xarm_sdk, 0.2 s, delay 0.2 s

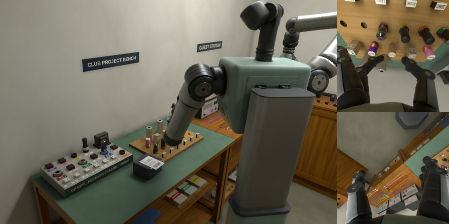R 416 -339 500, 0 0 -100, 0 100 0, 126, tips 0 -75 145, 23 74 147, 0 74 147, -23 74 147. L 597 240 154, 27 23 -94, -65 76 0, 39, tips 0 29 145, 23 -100 131, 0 -28 146, -23 -102 129. Base. Camera -843 501 845, 91 -14 -38, -14 -99 4
right.set_servo_cartesian([416.1, -339.5, 500.1, 179.9, -0.1, 180.0])
right.set_gripper_position(850)
right.move_thumb(0.0, -75.3, 145.1)
right.move_index(23.0, 73.6, 146.7)
right.move_middle(0.0, 73.6, 146.7)
right.move_ring(-23.0, 73.6, 146.7)
left.set_servo_cartesian([596.7, 240.4, 153.6, 180.0, 20.5, -139.3])
left.set_gripper_position(265)
left.move_thumb(0.0, 29.3, 145.1)
left.move_index(23.0, -100.2, 131.4)
left.move_middle(0.0, -27.7, 146.4)
left.move_ring(-23.0, -102.3, 128.9)
base.move(0.0, 0.0, 0.0)

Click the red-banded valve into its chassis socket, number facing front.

right.set_servo_cartesian([416.0, -339.9, 500.0, 179.9, -0.1, 180.0])
left.set_servo_cartesian([608.1, 200.2, 119.5, 180.3, 20.2, -139.3])
left.set_gripper_position(266)
left.move_thumb(0.0, 29.8, 145.2)
left.move_index(23.0, -103.4, 128.2)
left.move_middle(0.0, -27.8, 146.3)
left.move_ring(-23.0, -102.3, 128.8)
base.move(0.0, 0.1, 0.0)
